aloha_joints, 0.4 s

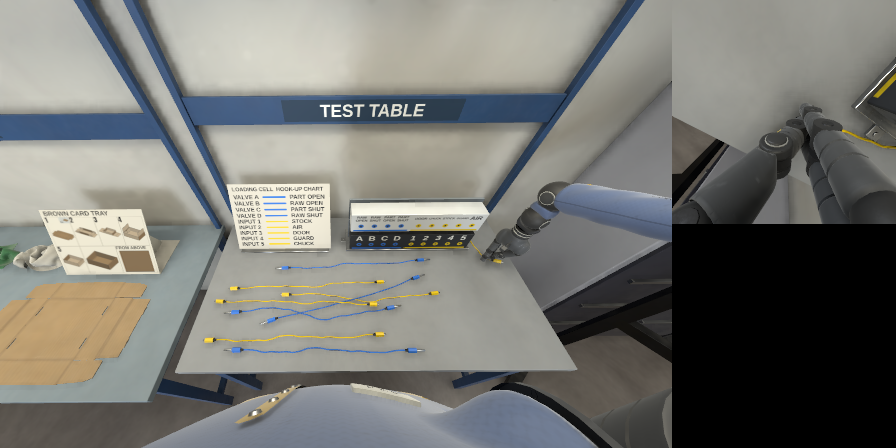R joints 80 73 -107 88 -63 -3 76, 641 -690 37, 0 0 -100, 87 49 0, 0, tips 0 25 175, 15 31 192, -15 23 191. Torso joints 889. Base. Head -1 48. Camera 134 -12 853, 67 -1 -75, -2 -100 -1
[1.389, 1.267, -1.873, 1.541, -1.092, -0.052, 1.327, 0.00, 0.000, 0.025, 0.175, 0.015, 0.031, 0.192, -0.015, 0.023, 0.191, 0.889, 0.000, 0.000, 0.000, -0.017, 0.840]

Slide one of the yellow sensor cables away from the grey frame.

[1.378, 1.288, -1.867, 1.591, -1.093, -0.067, 1.350, 0.00, 0.000, 0.042, 0.164, 0.015, 0.018, 0.191, -0.015, -0.029, 0.171, 0.889, 0.000, 0.000, 0.000, -0.017, 0.840]
